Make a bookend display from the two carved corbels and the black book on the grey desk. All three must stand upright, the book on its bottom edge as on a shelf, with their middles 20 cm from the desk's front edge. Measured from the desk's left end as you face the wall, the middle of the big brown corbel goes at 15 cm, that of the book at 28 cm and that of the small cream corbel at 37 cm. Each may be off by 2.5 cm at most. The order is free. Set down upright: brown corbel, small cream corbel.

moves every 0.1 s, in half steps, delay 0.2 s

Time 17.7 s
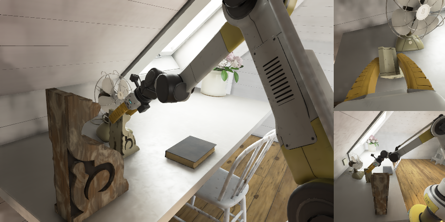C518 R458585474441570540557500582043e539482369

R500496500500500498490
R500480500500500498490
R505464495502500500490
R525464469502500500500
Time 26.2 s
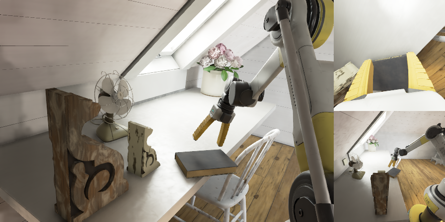C518 R552607482467594511593530521096e569489385

R553492474494504540494
R553492472494502540500
R553492474496502538494
R553492474496502540500
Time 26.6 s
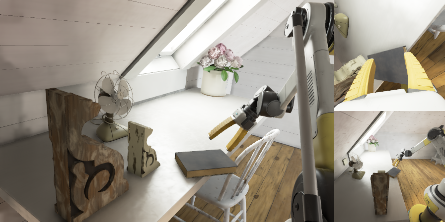C518 R564605477442581509581556517085e581491386

R551496474494502540496
R539510480494502538500
R528526484494502538500
R517544489494502538500
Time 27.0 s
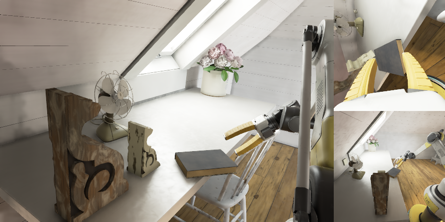C518 R574604471421561508562578513076e594498388

R505556495494502536500
R498550498496502528500
R498538500498502518500
R496520499498500510500
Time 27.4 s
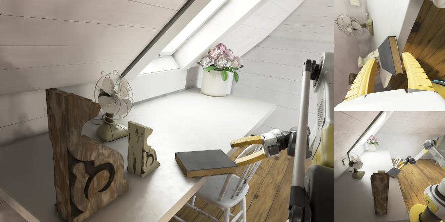C518 R577613469408538508539592509076e604516395

R498506500
hold
hold
R484510497500498498500
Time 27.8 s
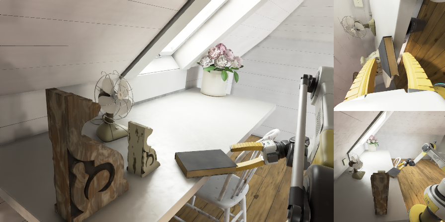C518 R577617469406532508533594508076e606524398

R471518492500496500500
R462518488500494500500
R462516488
R460512487
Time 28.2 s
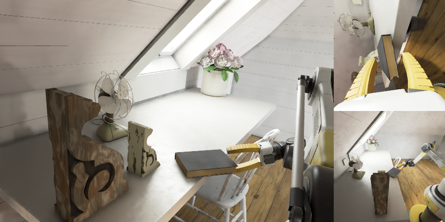C518 R574619468406532507533594509076e605525399

R465504491500498500496
R475492493
R485480495500500500492
R490472498
